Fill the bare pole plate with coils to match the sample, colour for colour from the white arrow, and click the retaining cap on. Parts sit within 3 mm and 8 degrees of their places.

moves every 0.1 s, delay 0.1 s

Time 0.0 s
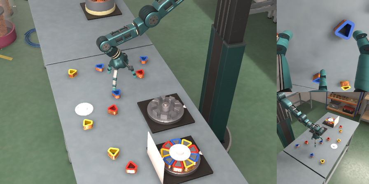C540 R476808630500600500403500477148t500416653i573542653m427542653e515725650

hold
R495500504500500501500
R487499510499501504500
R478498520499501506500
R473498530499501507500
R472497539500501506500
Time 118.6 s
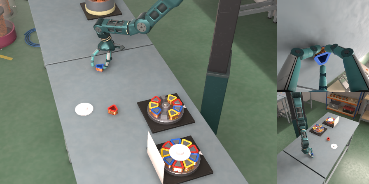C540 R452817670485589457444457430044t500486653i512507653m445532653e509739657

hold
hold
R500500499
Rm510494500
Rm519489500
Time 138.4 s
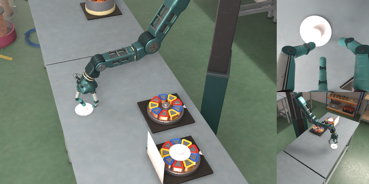C540 R439809585503600500597497524056t500471653i543525654m475515653e513741617

R487502503
R494501501499500502500
hold
hold
Rt500494500i492495499m495503500
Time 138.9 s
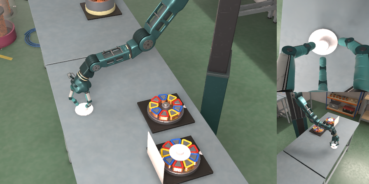C540 R432811586500600500597500523056t500471653i543525654m475515653e508738616

Ri487492499
hold
hold
hold
hold
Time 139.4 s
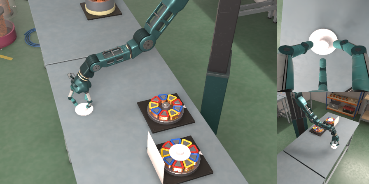C540 R432811586500600500597500523054t500465653i531518653m470517653e508738616

hold
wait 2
R501506501t500506500i494497500m505497500
R501513502
R501517502t500506500i494497500
R500516501t500506500i494497500m505497500
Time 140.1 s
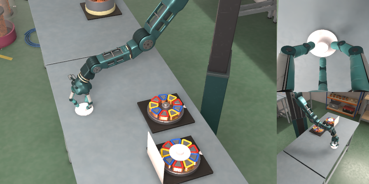C540 R432814587500600500597500523043t500470653i526515653m474515653e508738616

R500511500t500506500i494497500m505497500
R500506500t500506500i494497500m505497500
R501503500t500501499i494497499m501500499
R501502500t500507497i491495496m508495497
Rt500519491i477487486m523487487
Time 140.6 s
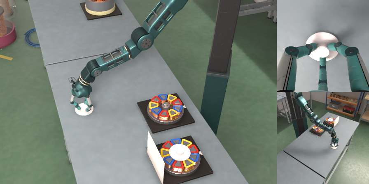C540 R432818587499600500597501523033t500475653i520512653m477513653e506736615

Rt500530484i466480475m535480476
Rt500532482i463479471m537478472
hold
hold
R502494500i465480472
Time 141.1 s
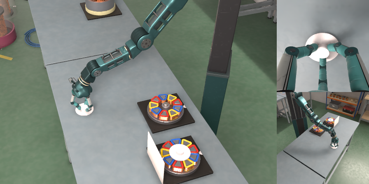C540 R432819587500600500597500523028t500478652i518510652m479512652e506736615

R504488500
R509488499
R516491499
R525493499
R532492498501499500500
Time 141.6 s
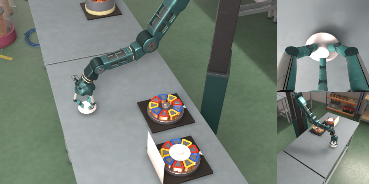C540 R437814586500600500597501523028t500478652i518510652m479512652e512741617

R538491498
R543490498500499499500
R548490498500499499500
R552489497500498500500
R555489496
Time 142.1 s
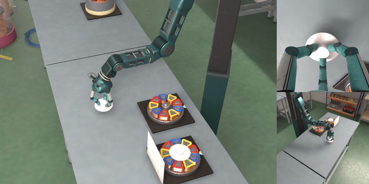C540 R460809585499600500597501525028t500478652i518510652m479512652e532751623

R558490496500499499500
R558490496500499499500
R558491497500498499500i465481473m537478472
R558492497
R558492496500499499500i465481473m537478472
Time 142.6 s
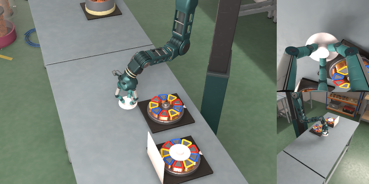C540 R491803583499600500596501528028t500478652i518510652m479512652e552756633

R557492496500498499500i464481473m537478472
R556492496i464481473m537478472
R553493496500499499500i464481473m537477472
R549495496500499499500i464481473m537477472
R541498497500499499500i464481473m537477472
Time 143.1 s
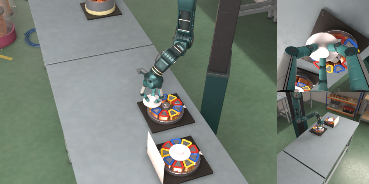C540 R520799581499600500595502530028t500478652i518510652m479512652e560756646

R533501497500499499500i464481473m537477472
R524502497i464481473m537477472
R516503498i464481473m537477472
R508502499i464482473m537477472
R503501500i464482473m537477472
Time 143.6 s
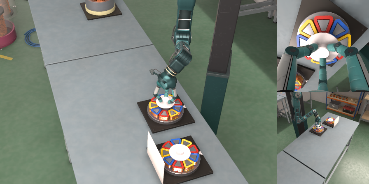C540 R534799579499600500595501531028t500478652i518510652m479512652e558755649

Ri464482474m537477472
Ri464482474m537477472
Ri464482474m537477472
R499500501498499500500i464482473m537477471
R499501502496499500500i464482473m537477471
R500503502497500500500i464482474m537477472
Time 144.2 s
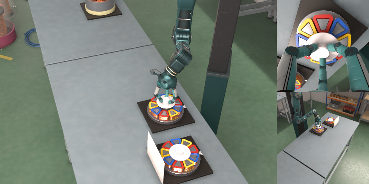C540 R534799580499600498595501532028t500478652i518510652m479512652e558755650

R500503501i464482474m537477472
R500504500i464482474m537477472
R500505500t499530482i464482473m537477471
R500506500t499530482i464482473m537477471
R500506500t499530483i464482474m537477472
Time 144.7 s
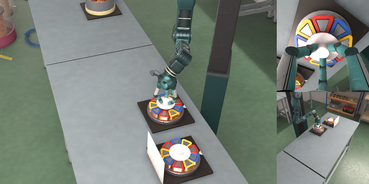C540 R534802580499600496595502531028t500478652i518510652m479512652e558755653

Rt499530483i464482474m537477473
Rt499530483i464482474m537477473
Rt499530483i464483474m537477473
Rt499530483i464483474m537477472
Rt499530483i464483474m537477472
R500503501t499530483i464483474m537477472
R500506500t499530483i464483474m537477472
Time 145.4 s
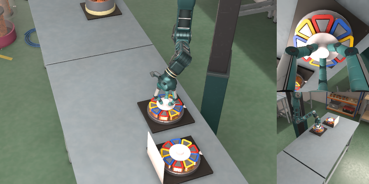C540 R534803580499600496595502531028t500478652i518510652m478512652e558755653

R499507500t499530483i464483474m537477472
R499507500t499530483i464483474m537477472
R499508500t499530483i465483475m537477472
R499508500t499530483i465483475m537477472
R499509501i465480473m537478473
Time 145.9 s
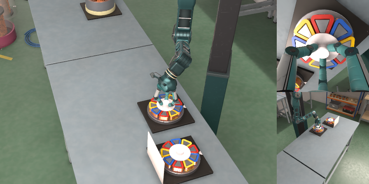C540 R535805580499600496595502531028t500478652i518510651m478513652e558755653

R499508501
R499504501
R499500501
R499498501
R499496501
R499496501
